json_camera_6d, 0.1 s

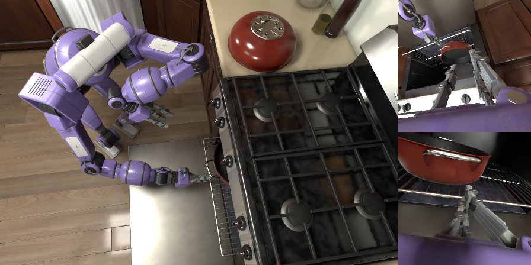R 39 253 1394, 94 11 31, 3 91 -42, 0. L -156 -56 1156, 66 32 68, 0 -91 42, 36. Camera 1800, 5 -42 -91
{"right": {"position": [0.039, 0.253, 1.394], "rotation": [0.330, -0.403, -0.854, 0.031, 0.908, -0.417], "gripper": 0.000}, "left": {"position": [-0.156, -0.056, 1.156], "rotation": [-0.753, 0.278, 0.597, 0.000, -0.907, 0.422], "gripper": 0.036}}

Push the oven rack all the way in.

{"right": {"position": [0.091, 0.250, 1.401], "rotation": [0.331, -0.402, -0.854, 0.029, 0.909, -0.417], "gripper": 0.000}, "left": {"position": [-0.155, -0.055, 1.157], "rotation": [-0.754, 0.277, 0.596, 0.000, -0.907, 0.421], "gripper": 0.036}}
